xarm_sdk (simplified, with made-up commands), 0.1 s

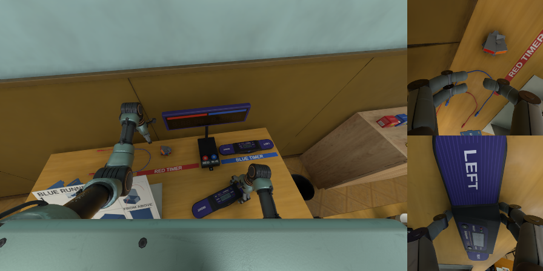R 300 -180 23, -10 23 -97, -91 -41 0, 83, tips 0 -51 146, 12 49 147, -12 50 147. L 571 327 136, -1 2 -100, -84 -54 0, 24, tips 0 21 130, 12 -20 130, -12 -20 130. Base. Head 0 55. Camera 125 0 810, 57 0 -82, 0 -100 0
right.set_servo_cartesian([300.2, -180.0, 23.1, 180.0, 14.9, -66.1])
right.set_gripper_position(561)
right.move_thumb(0.0, -50.6, 145.5)
right.move_index(11.5, 49.4, 146.7)
right.move_middle(-11.5, 50.0, 146.8)
left.set_servo_cartesian([570.7, 327.4, 136.0, -179.9, 1.0, -57.0])
left.set_gripper_position(162)
left.move_thumb(0.0, 21.3, 129.5)
left.move_index(11.5, -19.8, 130.5)
left.move_middle(-11.5, -19.8, 130.5)
base.move(0.0, 0.0, 0.0)
head.move(-0.1, 55.1)

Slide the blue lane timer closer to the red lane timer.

right.set_servo_cartesian([299.8, -180.1, 23.1, 179.9, 14.9, -66.1])
right.set_gripper_position(602)
right.move_thumb(0.0, -53.6, 145.5)
right.move_index(11.5, 53.5, 146.6)
right.move_middle(-11.5, 53.0, 146.8)
left.set_servo_cartesian([570.6, 327.4, 136.0, -179.9, 1.1, -57.0])
left.set_gripper_position(164)
left.move_thumb(0.0, 21.4, 129.2)
left.move_index(11.5, -20.1, 130.6)
left.move_middle(-11.5, -20.1, 130.6)
